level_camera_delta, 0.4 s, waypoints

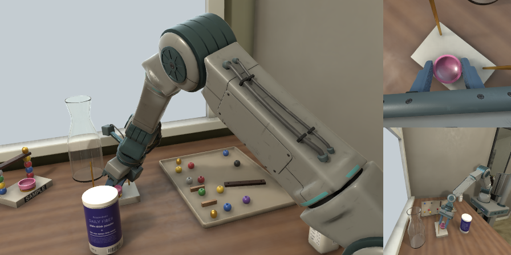R -222 498 845, -45 86 24, 46 -1 89, 45. Base. Camera 541, -1 36 93, 100 2 0

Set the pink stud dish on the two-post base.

R566502493500500499496
